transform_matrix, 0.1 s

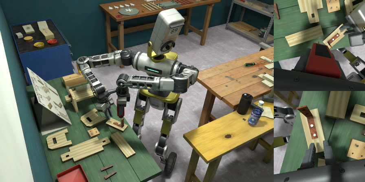R 371 -178 902, 2 31 -95, 100 -7 0, 20. L 419 -64 1050, 4 -8 -100, -86 -50 0, 42. Base. Camera 1275 452 1988, -70 -34 -63, -45 90 1
right matrix: 0.071 0.997 0.024 0.371 0.948 -0.075 0.308 -0.178 0.309 0.001 -0.951 0.902; gripper: 0.020
left matrix: 0.500 -0.865 0.040 0.419 -0.861 -0.502 -0.077 -0.064 0.087 0.005 -0.996 1.050; gripper: 0.042
base: 0.000 0.000 0.000

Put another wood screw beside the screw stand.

right matrix: 0.063 0.998 0.021 0.359 0.949 -0.066 0.308 -0.149 0.309 0.001 -0.951 0.885
left matrix: 0.141 -0.990 0.008 0.442 -0.986 -0.141 -0.087 -0.025 0.087 0.005 -0.996 1.050; gripper: 0.032
